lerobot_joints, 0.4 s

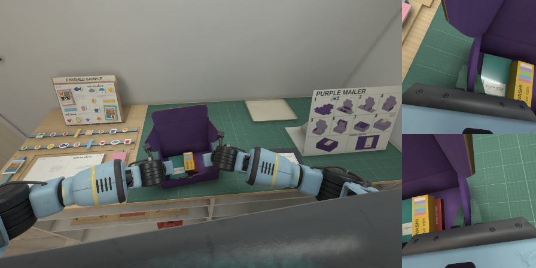R joints 51 31 -70 103 16 -74 66, 491 -126 38, 58 2 -82, 5 -100 1, 9. L joints 67 28 -93 101 21 -74 89, 480 99 30, 57 1 -82, 5 -100 1, 9. Torso joints 506. Base. Camera 107 -12 630, 66 -10 -74, -16 -99 0
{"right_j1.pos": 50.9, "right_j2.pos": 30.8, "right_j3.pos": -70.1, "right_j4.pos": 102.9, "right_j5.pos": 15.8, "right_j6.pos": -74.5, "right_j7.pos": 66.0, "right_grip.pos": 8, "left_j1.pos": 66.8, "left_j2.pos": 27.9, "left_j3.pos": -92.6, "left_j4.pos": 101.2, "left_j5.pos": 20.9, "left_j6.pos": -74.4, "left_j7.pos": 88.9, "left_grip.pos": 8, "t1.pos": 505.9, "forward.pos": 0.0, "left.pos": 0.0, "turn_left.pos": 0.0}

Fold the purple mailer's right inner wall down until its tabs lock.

{"right_j1.pos": 50.9, "right_j2.pos": 31.1, "right_j3.pos": -69.8, "right_j4.pos": 103.6, "right_j5.pos": 16.5, "right_j6.pos": -74.0, "right_j7.pos": 66.0, "right_grip.pos": 0, "left_j1.pos": 66.8, "left_j2.pos": 27.8, "left_j3.pos": -92.7, "left_j4.pos": 101.0, "left_j5.pos": 20.8, "left_j6.pos": -74.4, "left_j7.pos": 88.9, "left_grip.pos": 0, "t1.pos": 506.0, "forward.pos": -0.1, "left.pos": -0.1, "turn_left.pos": 0.0}
